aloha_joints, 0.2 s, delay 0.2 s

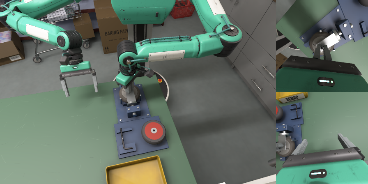R joints 58 67 -66 129 -130 71 53, 552 -285 113, 57 9 -82, 16 -99 0, 110. L joints 81 7 -89 92 81 -90 -42, 522 -83 78, 0 1 -100, 81 -59 -1, 12. Torso joints 653. Base. Camera 982 -72 673, -60 3 -80, 5 100 1
[1.414, 0.130, -1.557, 1.610, 1.412, -1.578, -0.725, 0.11, 1.017, 1.166, -1.149, 2.243, -2.274, 1.238, 0.929, 1.00, 0.653, 0.000, 0.000, 0.000]

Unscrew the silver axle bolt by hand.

[1.377, 0.122, -1.514, 1.599, 1.388, -1.609, 0.140, 0.00, 1.018, 1.166, -1.148, 2.242, -2.272, 1.236, 0.927, 1.00, 0.653, 0.000, 0.000, 0.000]
